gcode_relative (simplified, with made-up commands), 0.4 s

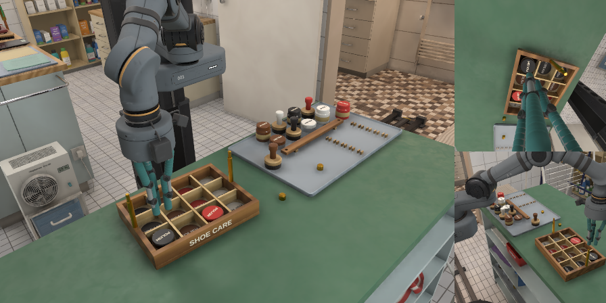R 556 -359 120, 0 0 -100, -58 -81 0, 16. Base. Camera 1102 -609 602, -66 53 -53, 65 76 -5

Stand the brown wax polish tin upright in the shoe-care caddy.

G91 G1 X-18.0 Y77.4 Z39.7 A0.0 B0.2 C9.1 S60.7
